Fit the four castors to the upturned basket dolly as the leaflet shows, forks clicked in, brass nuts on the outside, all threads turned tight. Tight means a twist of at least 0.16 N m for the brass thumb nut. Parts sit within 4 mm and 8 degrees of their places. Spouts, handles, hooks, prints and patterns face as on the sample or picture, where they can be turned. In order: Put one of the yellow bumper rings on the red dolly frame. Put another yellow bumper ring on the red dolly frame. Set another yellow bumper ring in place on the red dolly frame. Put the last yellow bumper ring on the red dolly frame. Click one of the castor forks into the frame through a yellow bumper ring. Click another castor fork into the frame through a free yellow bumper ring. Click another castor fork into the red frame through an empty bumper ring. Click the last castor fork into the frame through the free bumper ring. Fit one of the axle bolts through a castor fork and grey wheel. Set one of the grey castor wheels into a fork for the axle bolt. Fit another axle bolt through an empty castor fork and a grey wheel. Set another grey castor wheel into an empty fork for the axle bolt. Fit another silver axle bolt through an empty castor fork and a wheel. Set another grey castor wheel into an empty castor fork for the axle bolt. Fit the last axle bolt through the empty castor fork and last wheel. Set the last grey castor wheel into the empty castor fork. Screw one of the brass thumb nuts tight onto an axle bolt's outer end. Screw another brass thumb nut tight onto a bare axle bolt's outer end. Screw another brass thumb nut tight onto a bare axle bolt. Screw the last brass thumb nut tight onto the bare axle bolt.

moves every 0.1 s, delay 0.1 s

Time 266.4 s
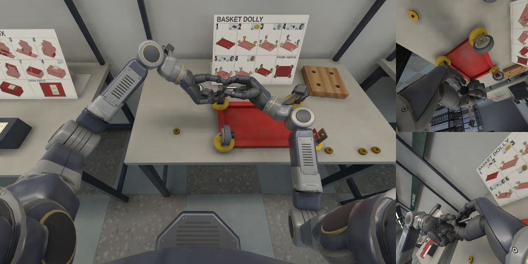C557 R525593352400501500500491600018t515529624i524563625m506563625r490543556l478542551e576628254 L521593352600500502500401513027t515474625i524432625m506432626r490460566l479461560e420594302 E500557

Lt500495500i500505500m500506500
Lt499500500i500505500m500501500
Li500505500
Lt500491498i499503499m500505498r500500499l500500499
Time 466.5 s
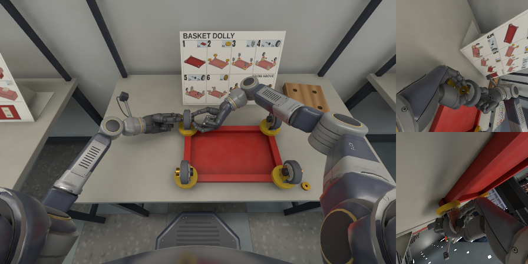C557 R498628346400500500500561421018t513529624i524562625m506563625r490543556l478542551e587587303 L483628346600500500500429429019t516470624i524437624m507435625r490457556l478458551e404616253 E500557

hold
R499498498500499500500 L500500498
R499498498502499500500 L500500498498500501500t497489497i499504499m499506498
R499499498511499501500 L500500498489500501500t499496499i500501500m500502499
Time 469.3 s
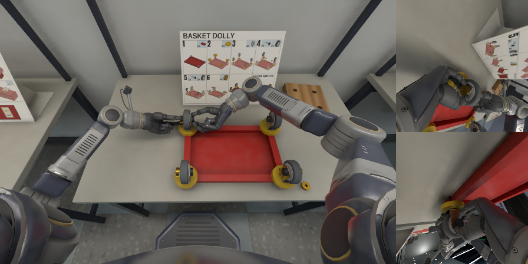C557 R498628346400500499501587451018t516528625i524562625m506562624r490543556l478542551e594586299 L483628346600500500500407464024t516473624i524433625m506435625r490459558l478460553e399610262 E500557

R499499500553500501500 L500500500448500500500
R499499500554500501500e520516468 L500500500449500500500i500501500e511475547
R499499499552501501500 L500499499451500500500t499501500i500503500m501502500r500501508l501501507
R499498499543501501500 L500499499460500500500t499497500i500501500m501501500l501501506
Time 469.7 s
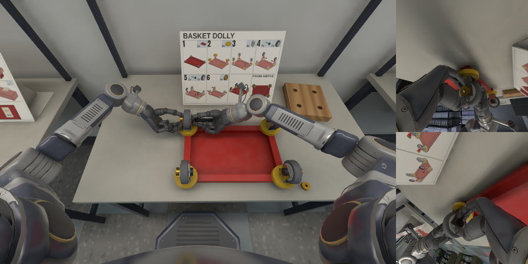C557 R499628346400500499500597526018t516528625i523562625m507562625r490543556l478542551e605590287 L483628346600501500500408540026t516474624i524433625m505434625r490459558l478460553e399597282 E500557

R499497499530500500500 L500499499472500500500t500491499i500502500m500503499r500500504l500500504
R499498499507500500500 L500500498495500500500t501485497i499505499m500506498r500500498l500499498e503497505
R499498499484500500500t498517495e499488514 L500500498518500500500t502483495i499506498m500507497l501500497e490501489
R499499498466500500500 L499501498536500500500t502483495i499508498m500507498r500500497l501499497
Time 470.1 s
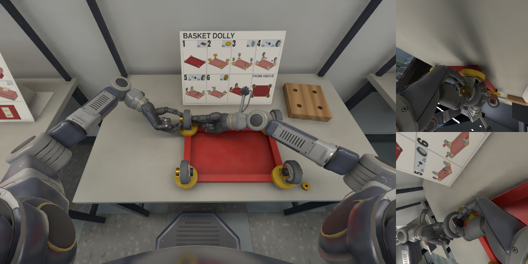C557 R498628346400500499500586550018t514529625i523562625m507563625r490543556l478542551e606597278 L483628346600501501500422562020t515471624i523435625m506437624r490459563l479460557e404594291 E500557

R499500498454500500500e489479532 L499501498547500500500t500484495r499500497l501499498
R499500498449500500500 L499500498551500500500l500500498
R499499498448499500500t503516495i499492498m499490496 L500500499552500501500t499483495r500500497l500500498e493525455
R499498498449499500500 L500499499553500501500l500500498
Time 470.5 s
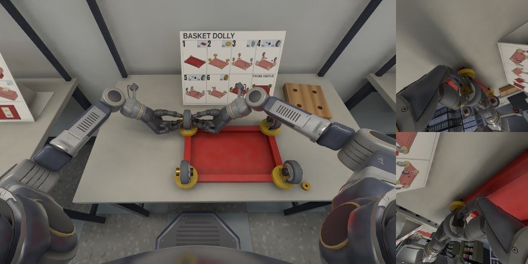C557 R499628346400500500500599484018t511529624i524561625m507563625r490543556l478542551e602588291 L483628346600500501500400499019t517471624i523436625m506438624r490460560l479460554e397600276 E500557

R499498497451499500500t505517495i499493498e467495528 L500499499551500500500e512533452
R499498497459500501500 L500498499542500500500r500499498l500499498
R499498498472500501500 L500498499529500501500t499488496i499506498m500504498
R499498498495500501500 L500498499505499501500t500496499i500502499m500502499r499500500l500500501
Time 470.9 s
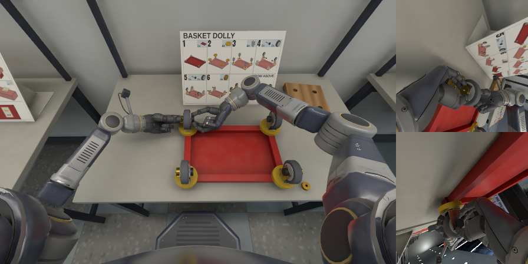C557 R499628346400501500501568427018t512529624i525561625m507563625r490543556l478542551e590586302 L483628346600500500500423436019t516471624i523435625m506437625r490459558l479459552e401613256 E500557

R499498498518500501500 L500499499482500500500t500501500i500499500m500499500r500501501l500501501
R499499498536500501500e525497485 L500500499465500499500t501502500i500498500m500498500e481473537
R499500499547500501500 L500500498454500499500t501502500i500498500
R499500500552500501500 L500500499449500500500i500498500m500499500
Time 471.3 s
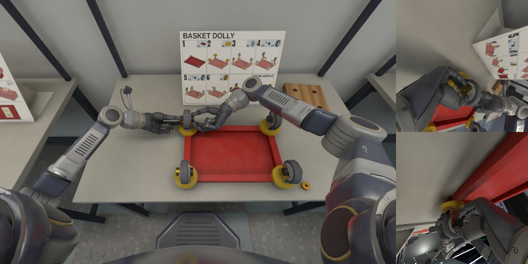C557 R498628346400500499501587451018t516529624i524562625m506562625r490543556l478542551e594586300 L483628346600500501500407464024t515473624i523434625m506435625r490460558l478460553e398609262 E500557

R499500500553500501500e525511470 L500500500448500500500e503470551
R499499500554500501500 L500500500449500500500
R499498499552500501500 L500500499451500500500t499500500i500503500m500501500r500500508l501501507
R499497499543500501500t498517495m499492497e507521471 L500499499459500499500t499496500i500501500
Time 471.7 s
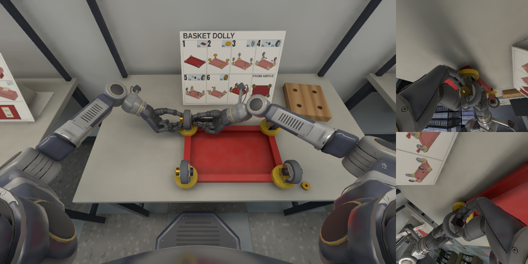C557 R499628346400500499500599516018t516529624i524562625m506562625r490543556l478542551e605590287 L483628346600501501501405531026t516474624i524432625m506435625r490460558l478460553e399597282 E500557

R499497499530500500500 L499499499472500499500t500489498i500504499m500504499r500499504l501500503
R498497499507501500500 L500500498496500500500t502483495i499506498m500506497r500500497l500499498
R498498499484501500500 L500500498518500501500t502484495m500507497r500500497l501500497e489501489
R499499499466500500500 L499500498536500500500t502483496i499506499m500508498r500500497l500500498
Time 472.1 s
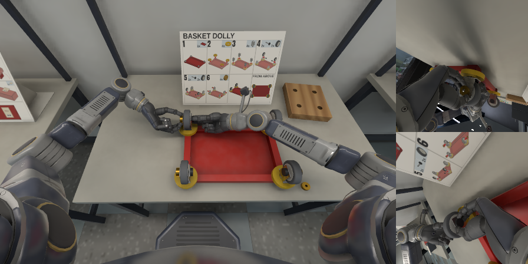C557 R498628346400500500500586550018t514529624i524562625m506563625r490543556l478542551e607596279 L483628346600501501500421562021t515472624i523436624m506436624r491460563l479460557e404595290 E500557

R499500498454499500500 L499501498547501500500t501484496m500507498r500500497l500499498e481514465
R499499498449499500500 L499501499551500501500t500484496l500500498
R499499498448499500500e476486533 L500500499552500501500t499483495m500505498r499500497l500499498
R499499497449500501500t504516495 L500499499552500500500t498484495r499499497l500499498e503531451
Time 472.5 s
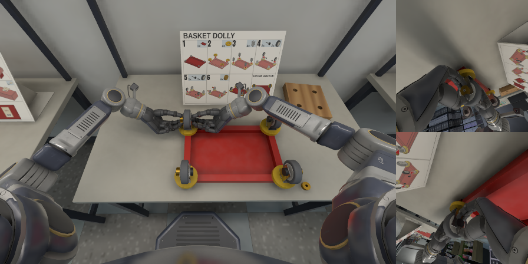C557 R499628347400501500501600494018t512529624i525561625m506563625r490543556l478542551e603588291 L483628346600500500500400508019t517472624i523436625m506439624r491460560l479460554e397600277 E500557

R499498497451500501500 L500499499551500500500
R499498497459499501500 L500498499542499501500t497490497i500504499m500502499r500499498l500499498e517529460
R499498498470499501500 L500498499531499501500r500499499
R499498498484500501500 L500498500517500500500t497491498
